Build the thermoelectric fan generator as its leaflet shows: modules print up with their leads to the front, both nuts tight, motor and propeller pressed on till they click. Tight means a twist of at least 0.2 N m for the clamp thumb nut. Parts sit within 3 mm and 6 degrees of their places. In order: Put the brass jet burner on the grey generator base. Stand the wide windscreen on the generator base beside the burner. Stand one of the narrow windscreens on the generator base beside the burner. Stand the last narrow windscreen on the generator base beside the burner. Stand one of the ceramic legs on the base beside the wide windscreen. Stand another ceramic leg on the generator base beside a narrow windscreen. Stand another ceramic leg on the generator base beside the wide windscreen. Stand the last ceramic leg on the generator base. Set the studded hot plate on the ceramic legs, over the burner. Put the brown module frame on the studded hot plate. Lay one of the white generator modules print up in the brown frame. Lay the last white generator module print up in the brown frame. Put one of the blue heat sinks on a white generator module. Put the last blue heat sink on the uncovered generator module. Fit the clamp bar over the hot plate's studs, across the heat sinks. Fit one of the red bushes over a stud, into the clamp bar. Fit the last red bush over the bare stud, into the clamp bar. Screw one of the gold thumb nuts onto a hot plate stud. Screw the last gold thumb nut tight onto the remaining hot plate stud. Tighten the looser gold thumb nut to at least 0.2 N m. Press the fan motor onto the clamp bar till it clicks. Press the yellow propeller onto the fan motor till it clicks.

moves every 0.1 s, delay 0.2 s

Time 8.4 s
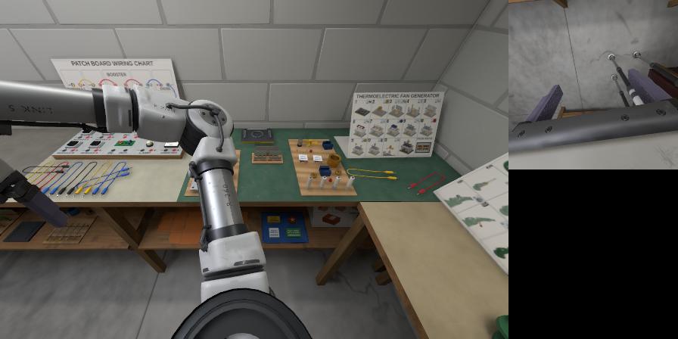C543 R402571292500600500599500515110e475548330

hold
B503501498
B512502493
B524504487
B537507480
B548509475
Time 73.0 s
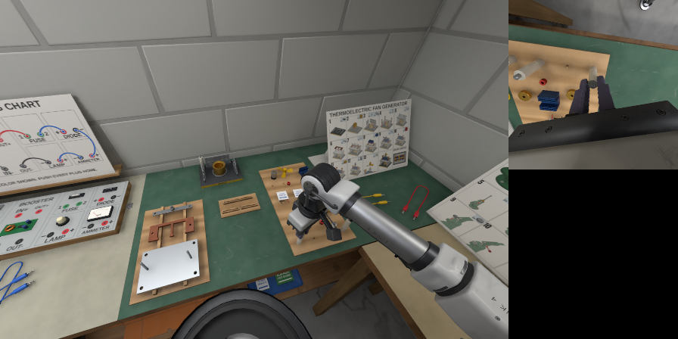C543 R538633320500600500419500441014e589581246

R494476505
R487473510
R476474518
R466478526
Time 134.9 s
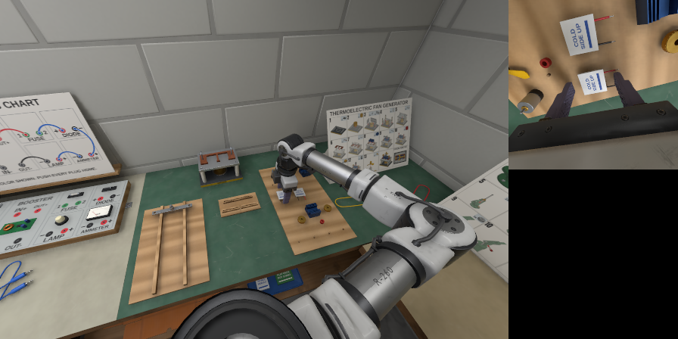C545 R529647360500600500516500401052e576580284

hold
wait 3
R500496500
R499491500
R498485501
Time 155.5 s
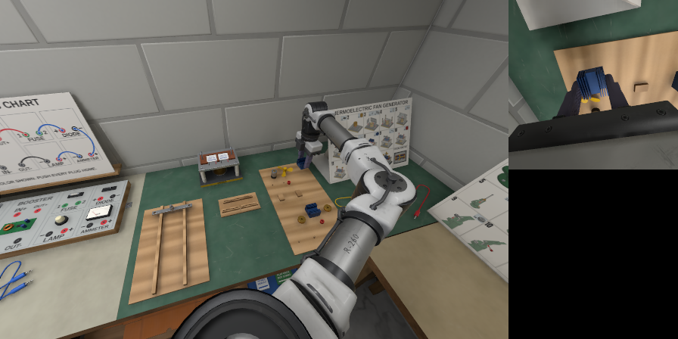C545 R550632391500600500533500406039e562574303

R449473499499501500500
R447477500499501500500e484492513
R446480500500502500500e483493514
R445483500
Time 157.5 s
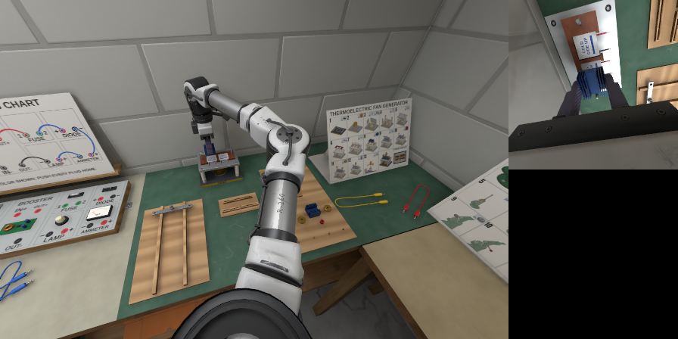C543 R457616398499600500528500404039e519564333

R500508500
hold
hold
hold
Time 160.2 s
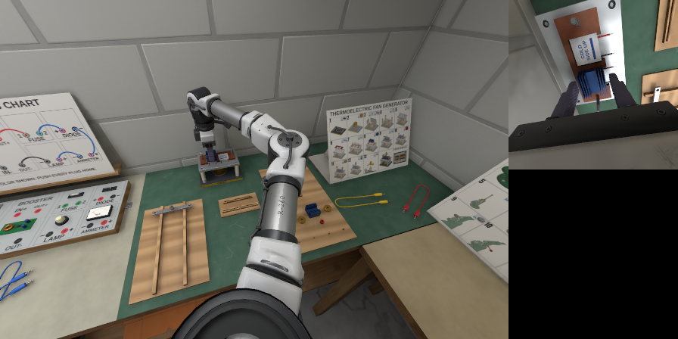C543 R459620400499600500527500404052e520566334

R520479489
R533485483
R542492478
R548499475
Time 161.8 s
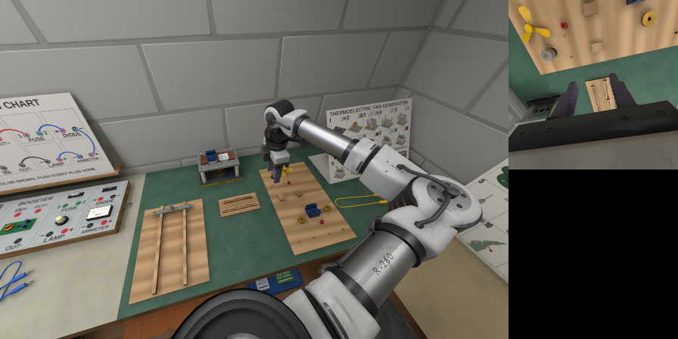C543 R525619364500600500527500404052e578566289

R547513475e517512459
R543516477
R536517481
R527517486
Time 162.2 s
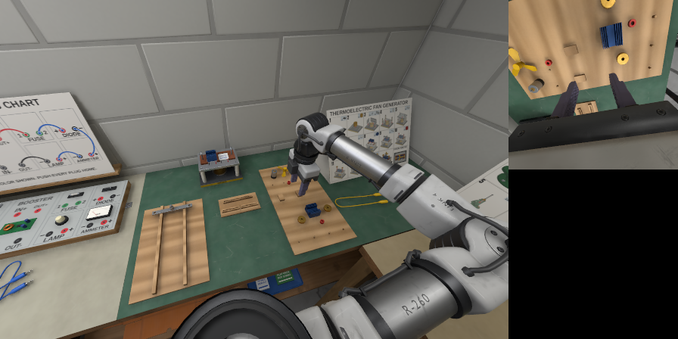C545 R542626347500600500526500404052e583572265

R519517490
R511516494
R506513497
R502510499
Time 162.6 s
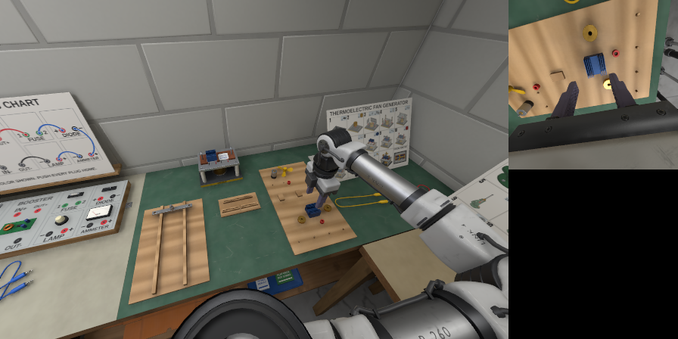C545 R553633341500600500526500404052e585576257

R501507500
R500504500
hold
hold
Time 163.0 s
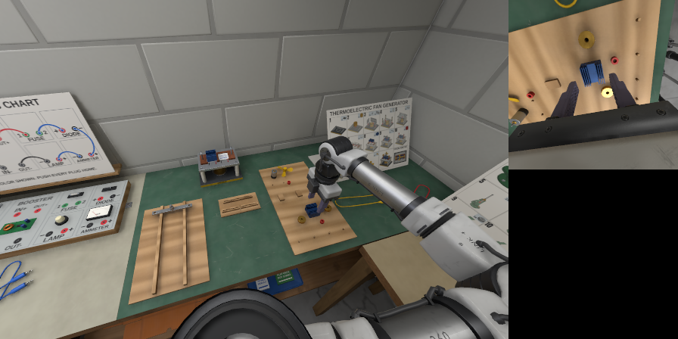C545 R554637340500600500526500403052e585578257

hold
R500500500500501500495
hold
hold
hold
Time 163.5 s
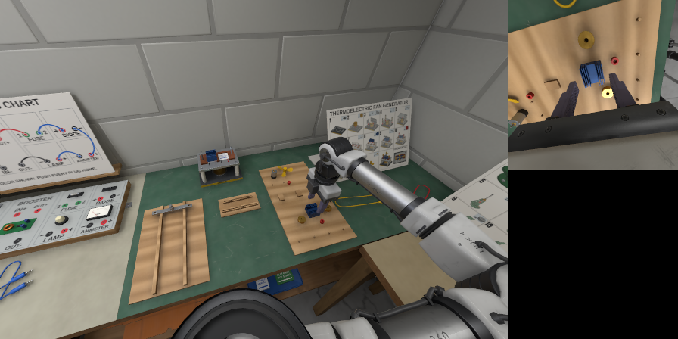C545 R554637340500600500525500403048e585578257

R500503500
R500508500
R500513501
R499515501
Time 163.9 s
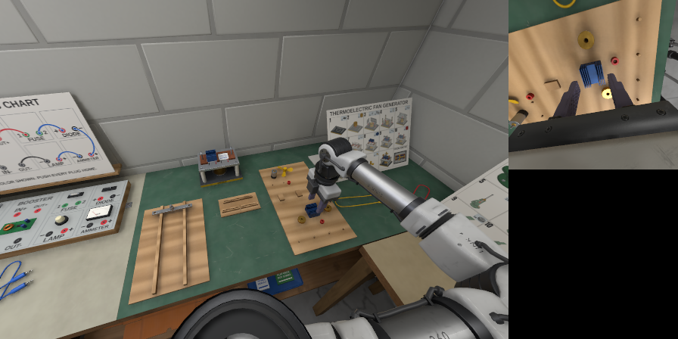C545 R554639340500600500525500403047e585578257

R499515501
R500513500
R500510500
R500507500
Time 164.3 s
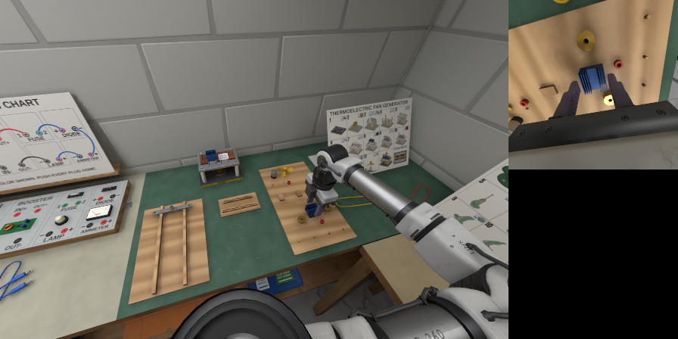C545 R553645341500600500525500403047e585581257

R500504500
hold
hold
R500500500500500500483
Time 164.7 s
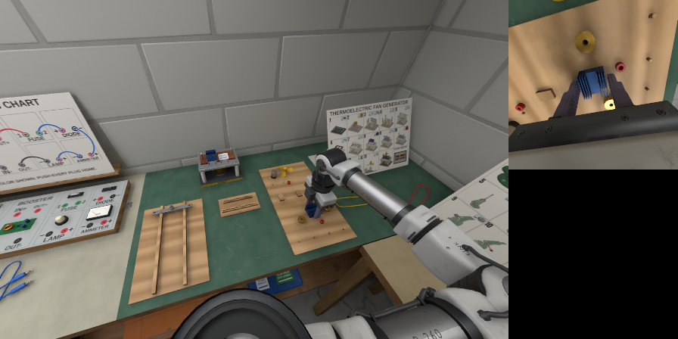C545 R553647341500600500525500403047e585582257

hold
hold
hold
hold
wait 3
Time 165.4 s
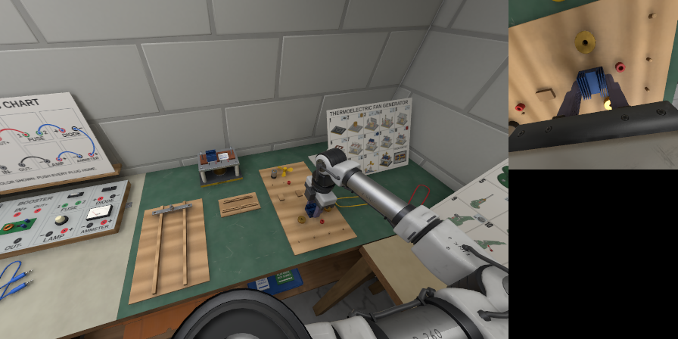C545 R553647341500600500525500403039e585582257

R500496500
R500491500
R498485501
R496480503
R490474506
R484470510
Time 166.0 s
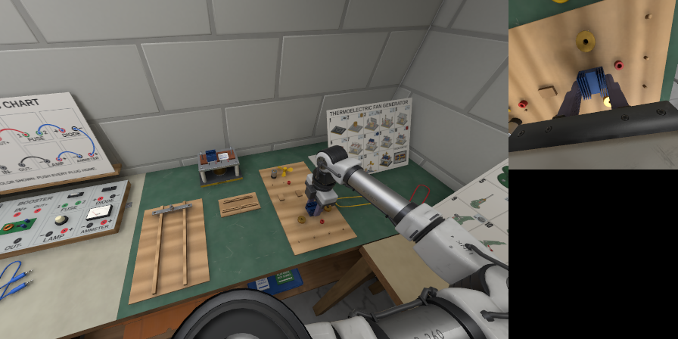C545 R553642341500600500525500403039e585579258

R474467517
R466467522
R459470526
R457474527
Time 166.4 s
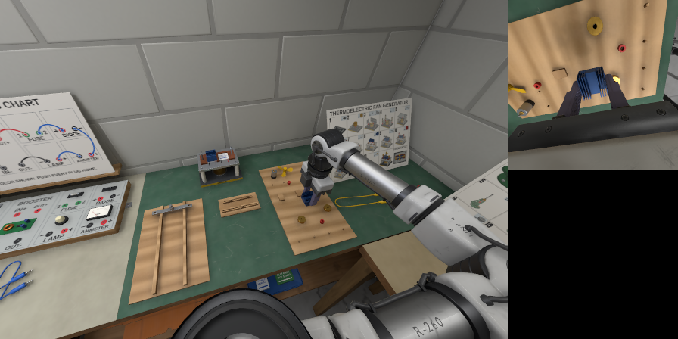C545 R543628348500600500525500403039e582572267

R455477529e478490545
R454480529
R453483530
R453484530
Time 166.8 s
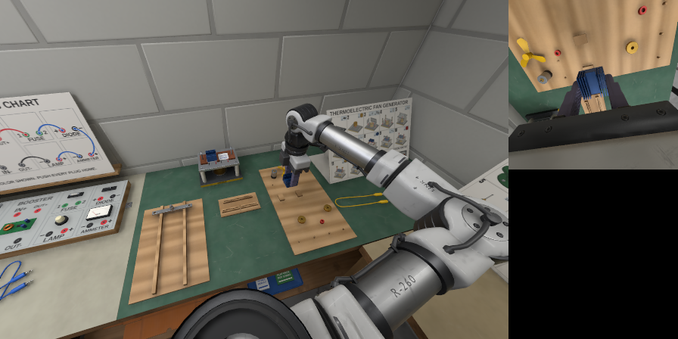C545 R527619358500600499525499403039e574567285

R453485530
R453485530
R453485530
R452485530
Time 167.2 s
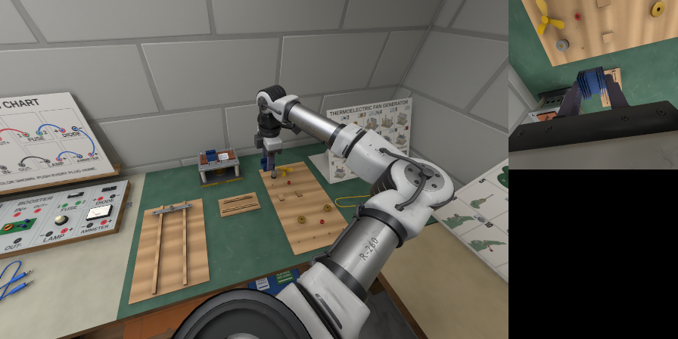C545 R508613371500600499525499403039e560563302

R452486530501499500500
R452488531
R452493531
R454499530
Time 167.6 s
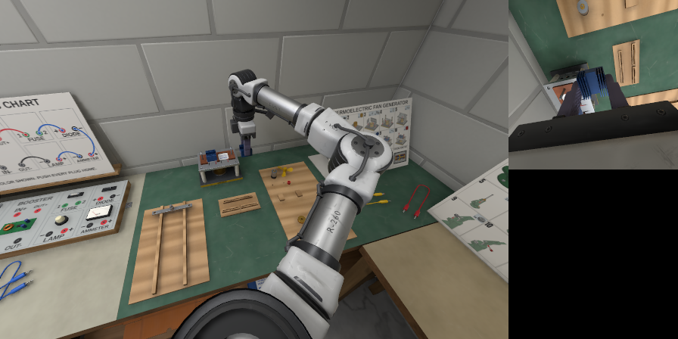C545 R488607383500600499526499403039e541560316

R462512525
R473524518
R486530510
R496528504
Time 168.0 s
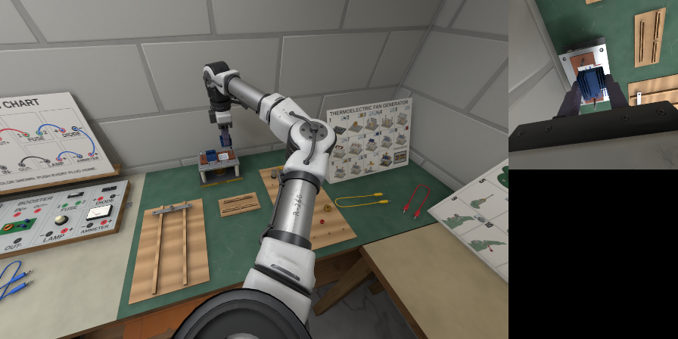C545 R471609395500600499526499403039e523563325

R501522501
R501516500
R500511500
R500509500
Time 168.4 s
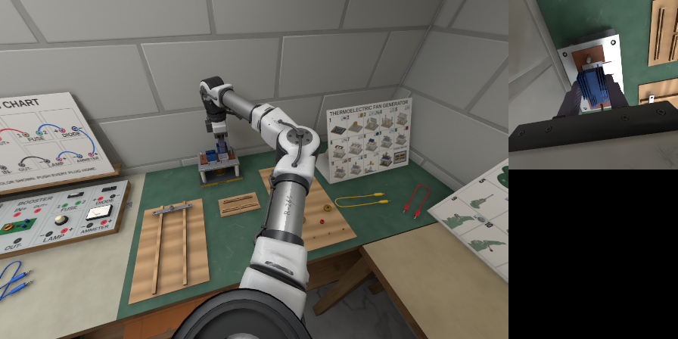C545 R469620397500600500526500403039e523567326

hold
hold
hold
R500500499
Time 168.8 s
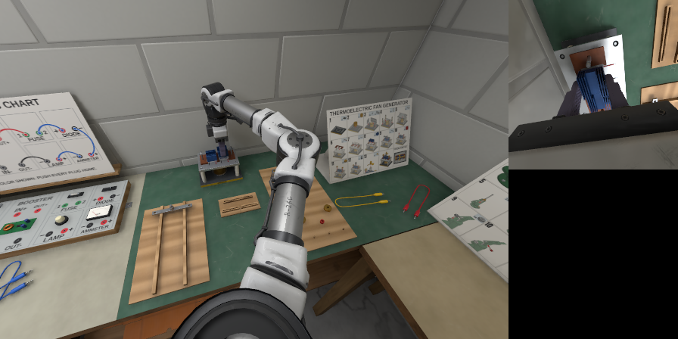C545 R469622397500600500526500403039e523569326

R500502499
R501504499
R501505499
R500506500
R499506500
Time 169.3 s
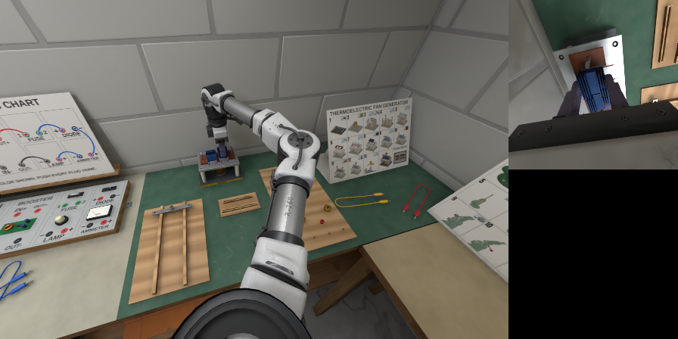C545 R469623396500600500526500403039e524569326

hold
hold
hold
R499502500
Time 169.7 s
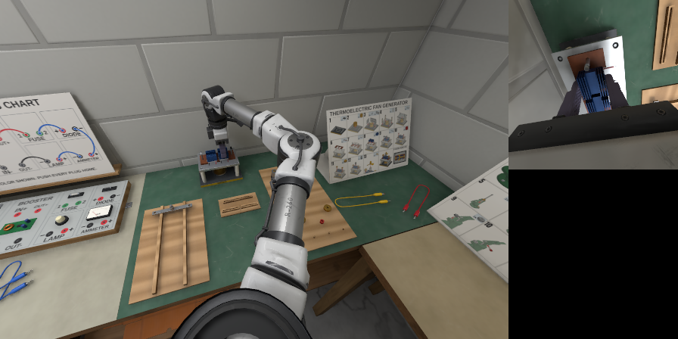C545 R469624397501600500526500403039e524569326

R499501500
hold
R500501501
R500501500
R500501499
hold
R499501499
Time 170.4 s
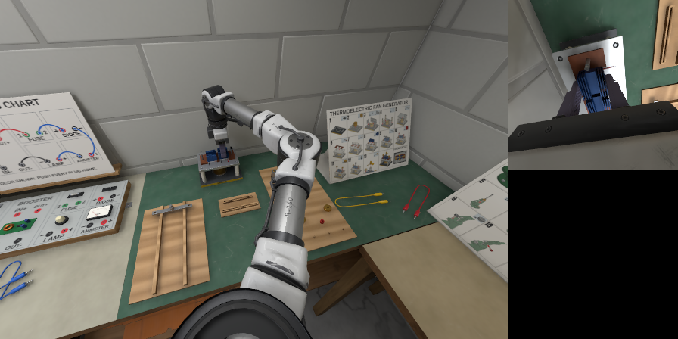C545 R469624396500600500526500403039e524569326

R499501500
R499501500500500500500
R500502500
R500503500
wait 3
R499502501
R499501501
hold
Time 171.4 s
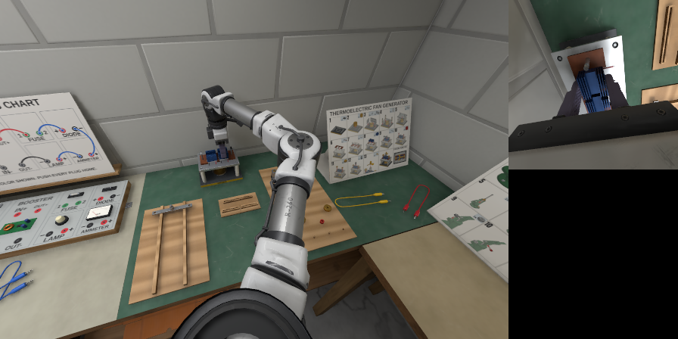C545 R469624396501600500526500403039e524569326

R501501500
R502499499
hold
R499499499
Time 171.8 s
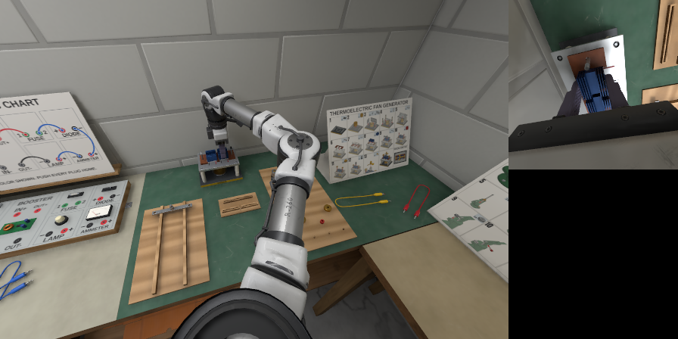C544 R468624398500600500527500404039e524569328

hold
hold
R500500501
R500501501
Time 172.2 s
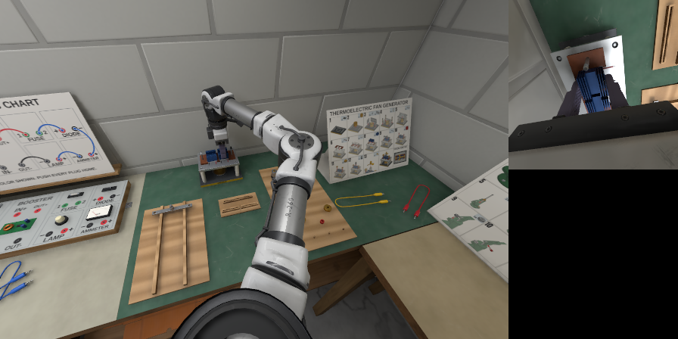C545 R469624396500600500526500403039e524569326

R500503500
hold
hold
R500501500500500500515
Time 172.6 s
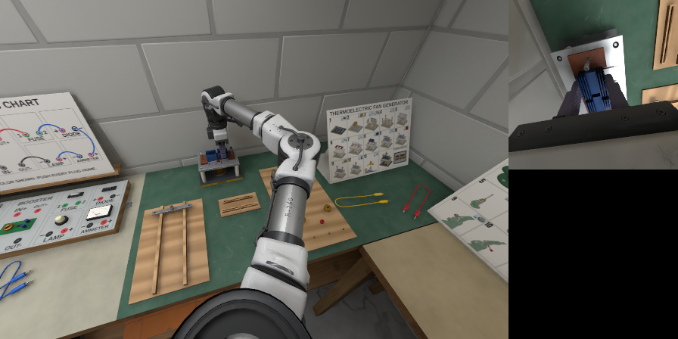C545 R469625396500600500526500403039e524570326

R500501500500500500511
hold
hold
hold
hold
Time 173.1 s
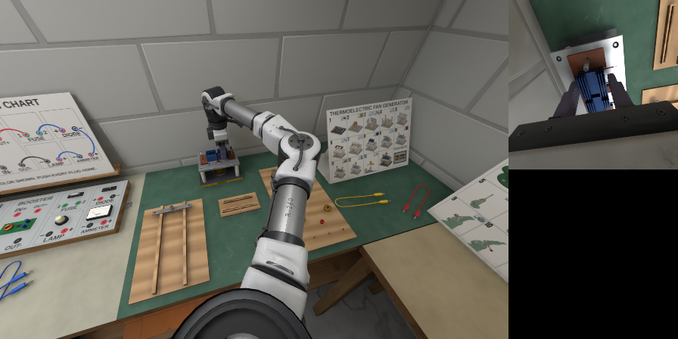C545 R469625396500600500526500403050e524570326

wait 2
R500495500
R500491500
R500485500
R500481499
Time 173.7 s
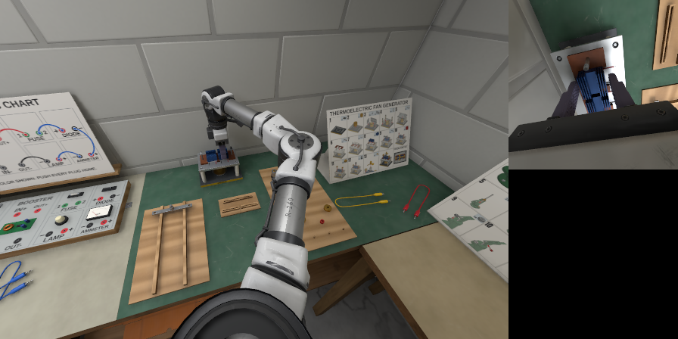C545 R469623396500600500526500403050e524569326

R497475495500499500500
R492473489500496500500
R483479479500491500500
R477489471500485499500
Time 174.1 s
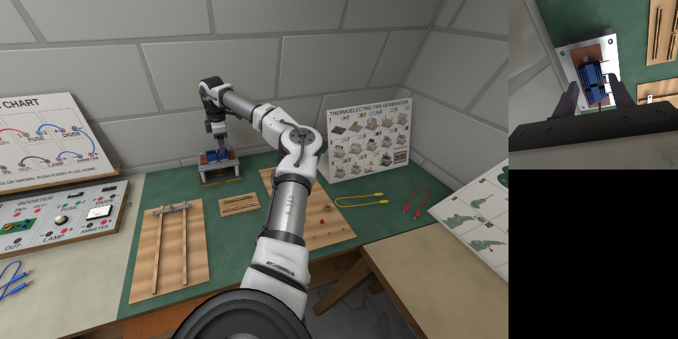C545 R467614394500600500528500404050e524564325

R474499467500479499500
R474503466500476500500
R474507466499474500500
R474509467499473500500
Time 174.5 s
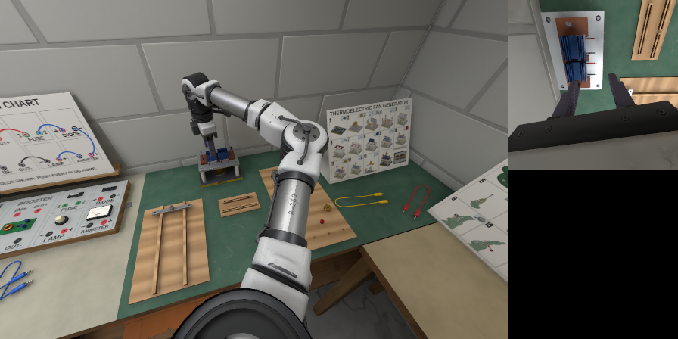C545 R456612380501600501557500418050e525563324

R473510467499473500500
R474511467500473501500
R474511467500473501500
R474512467499473500500
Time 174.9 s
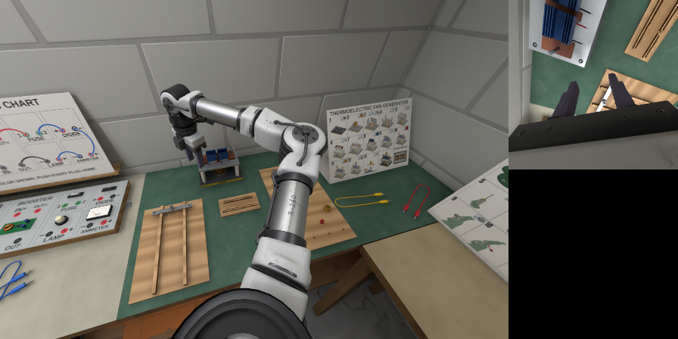C545 R446616368501600501581500442050e524565325

R474513468499473500500
R475515468499473500500
R476518469500473500500
R478520472500474500500
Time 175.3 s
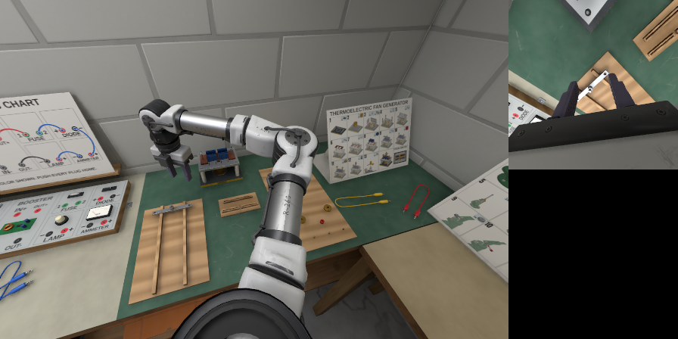C545 R435621355500600500597500477050e520568327

R482520477500475500500
R487519483499477500500
R492517490499481500500
R495515495500487500500
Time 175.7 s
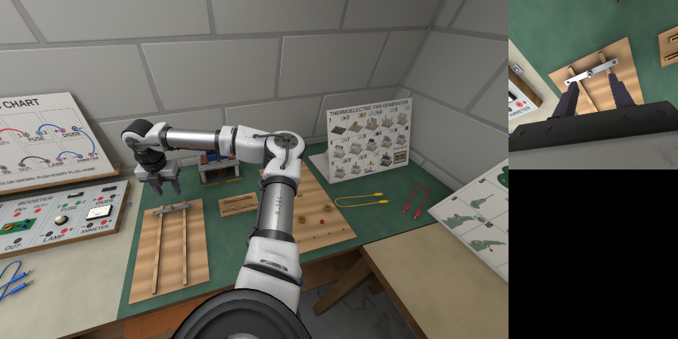C545 R427629345500600500599500513050e515572329

R498512498500493500500
R499508499
R500504500
hold
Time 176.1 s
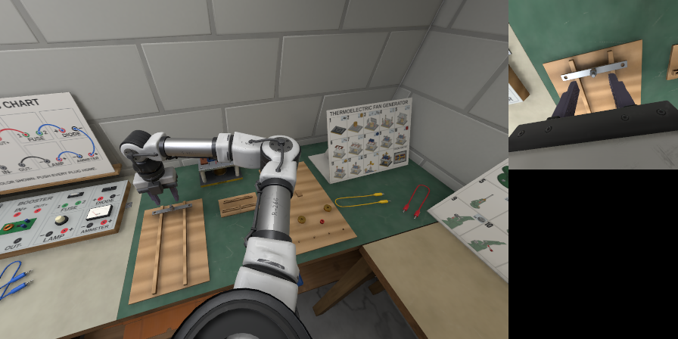C545 R426634343500600500597500526050e514575329

hold
hold
R500505500500500500478
R500510500
R500514500
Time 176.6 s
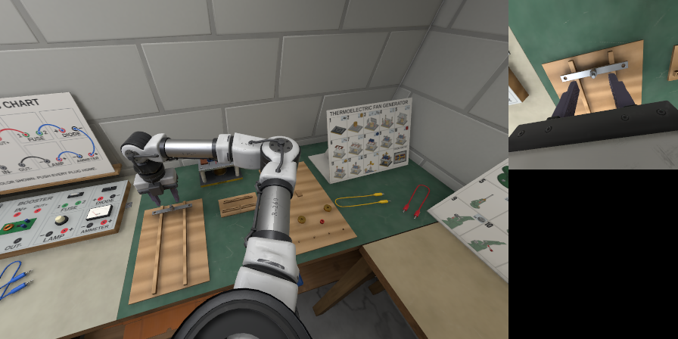C545 R426636344500600500597500525050e514575329

R500514500
R500513500
R500511500
R500508500
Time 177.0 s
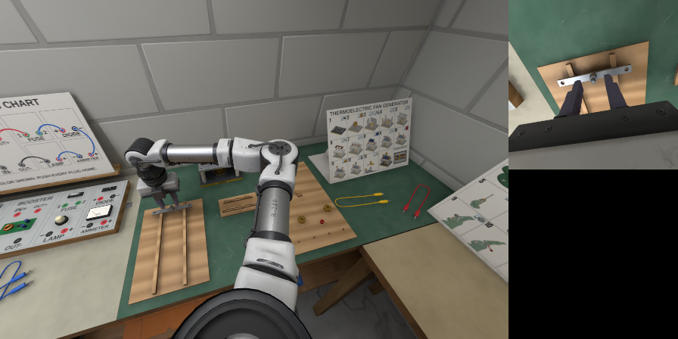C545 R426641344500600500597500525028e514578329

R500505500
hold
R500501500
hold
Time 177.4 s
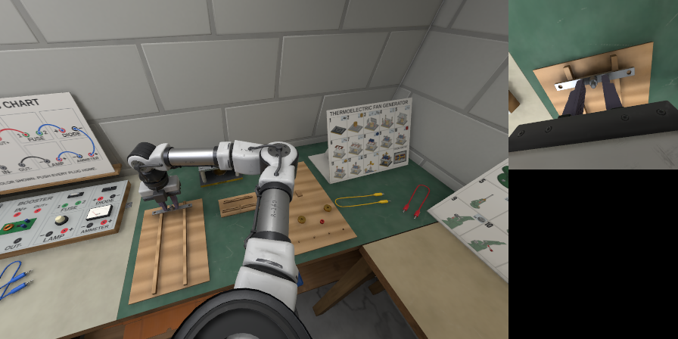C545 R426643343500600500597500525028e514579329

hold
R500500500500500500479
hold
hold
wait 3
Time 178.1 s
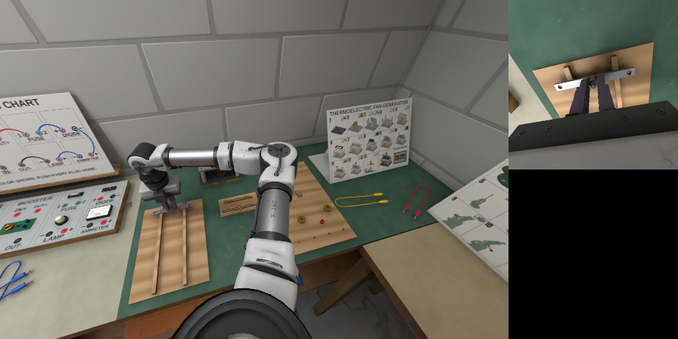C545 R426643343500600500597500525012e514579329

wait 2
R500496500
R500491501e500500500
R501485502
R503481503
R506474508
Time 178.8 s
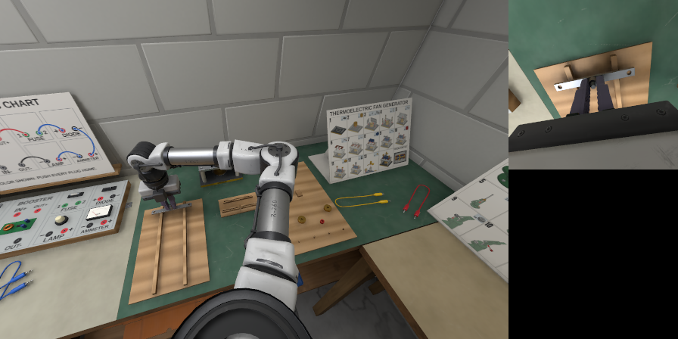C544 R426640345500600500596500526012e514578332

R510469514
R517465524
R522465532
R526467537
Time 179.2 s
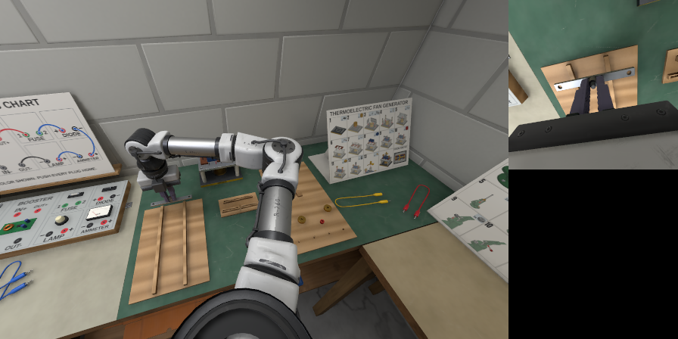C545 R430628349500600500597500526012e517573328

R528470540
R530473542
R531476543
R530478544
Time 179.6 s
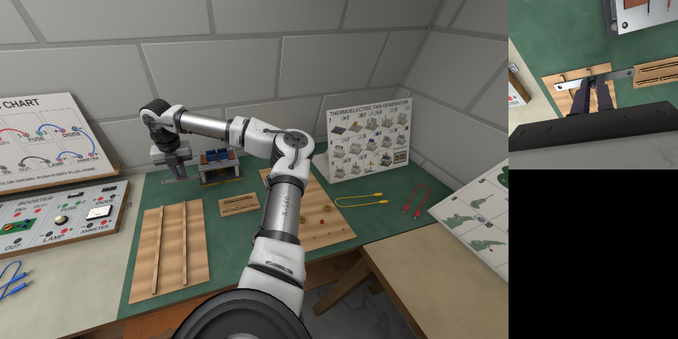C545 R440617363500600500597500526012e522567326

R530480544
R529484542
R527489538
R522496531501499500500
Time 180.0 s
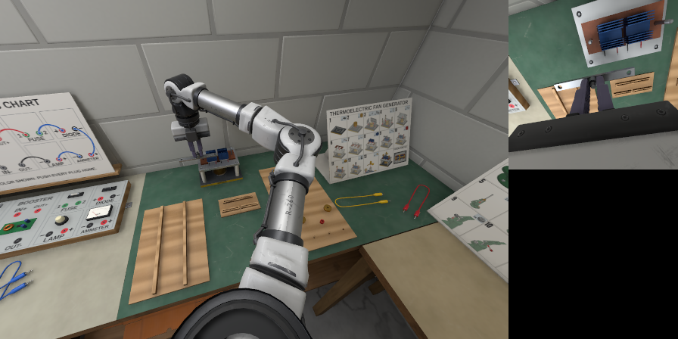C545 R453608381500600500597500525012e522564326

R517503524
R511509516
R505511509
R502510504
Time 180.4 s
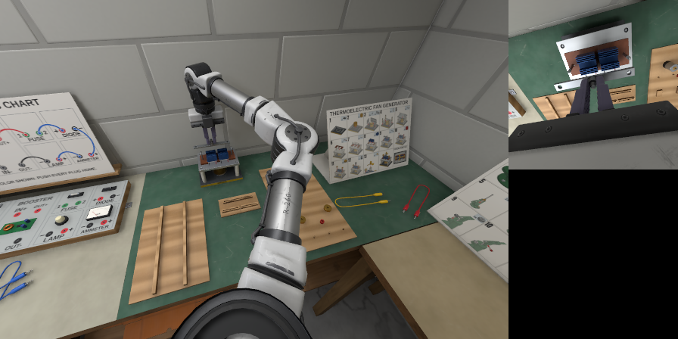C545 R463608393500600500596500526012e520565326

R501507501
R500504500
hold
hold
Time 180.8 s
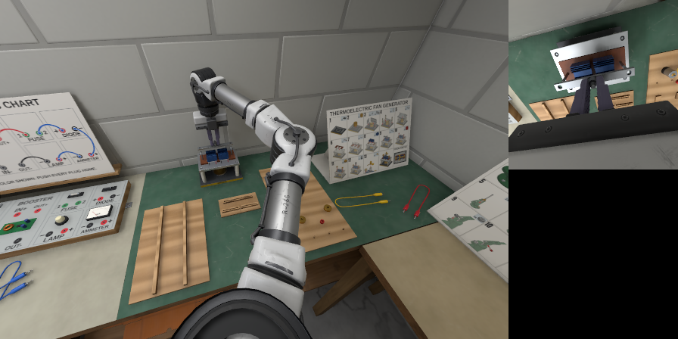C545 R463611394500600500596500526012e520566326

hold
R501501500
R501503500
R500505500
R500506500
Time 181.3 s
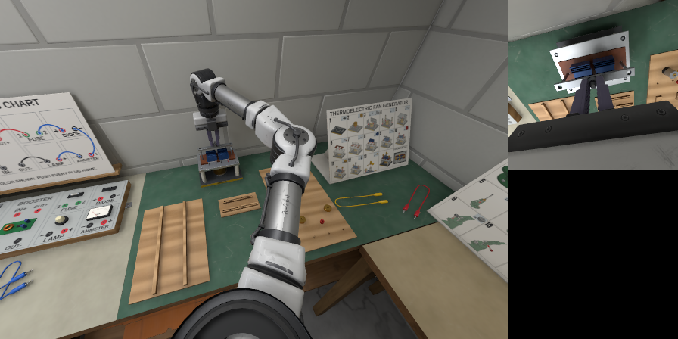C545 R463612394500600500596500526012e521566327

R500506500
R500506500
R500506500
R500505500
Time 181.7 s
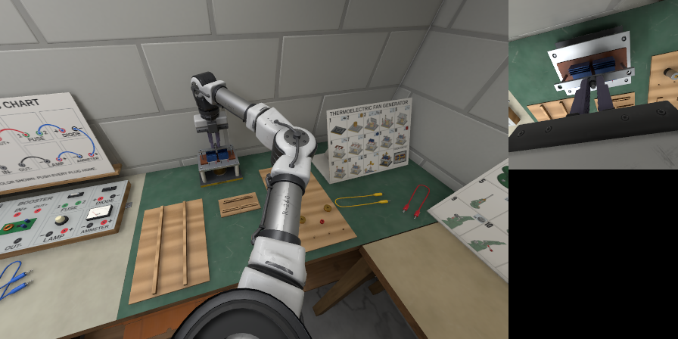C545 R463615395500600500596500526012e521568327

R500505499
R500505499
R500506500
R500506500
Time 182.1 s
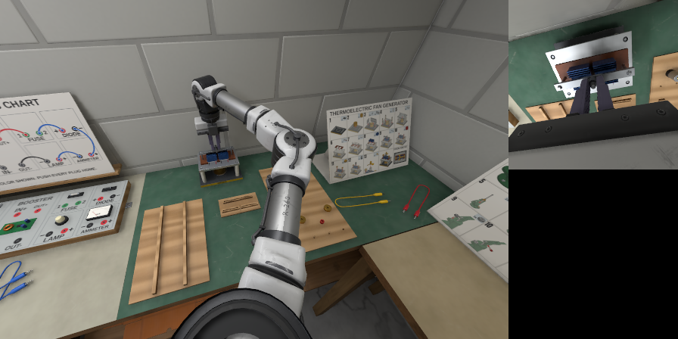C545 R463617394500600500596500526012e521569327

R500506500
R500506500
R500505500
R500504500
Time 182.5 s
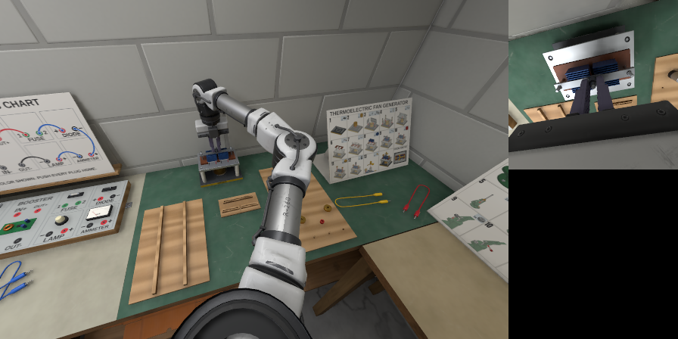C545 R463619394500600500596500526012e522570327

R500502500
hold
hold
R500501500500500500514
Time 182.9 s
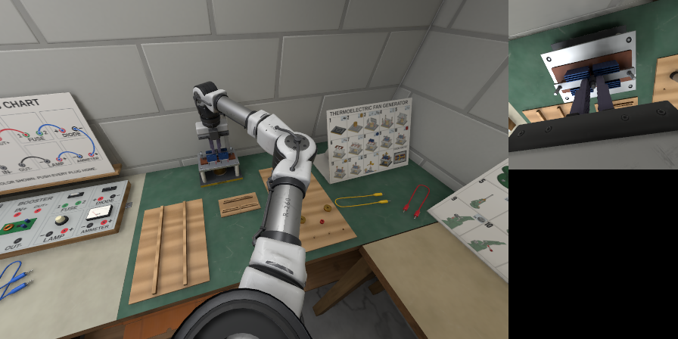C545 R463621394500600501596500526012e522571327

hold
hold
hold
hold
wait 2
